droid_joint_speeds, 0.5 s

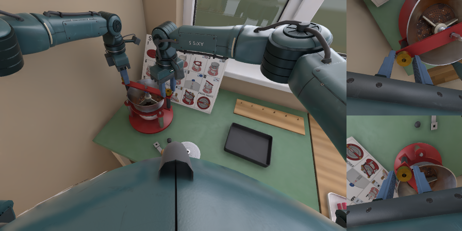R joints 90 0 -103 57 -83 80 -165, 537 26 211, -1 -1 -100, -66 75 0, 38. L joints 95 20 -116 50 109 -75 145, 614 210 210, -1 1 -100, -88 -48 1, 38. Torso joints 481. Base. Head 1 53. Camera 104 1 621, 61 1 -79, 1 -100 0

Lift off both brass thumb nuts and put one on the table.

[0.01, 0.01, -0.02, 0.02, 0.00, -0.02, 0.62, 0.67, -0.02, 0.01, 0.05, 0.02, -0.05, -0.02, -0.60, 0.66, -0.001, 0.000, 0.000, 0.000, 0.00, 0.00]
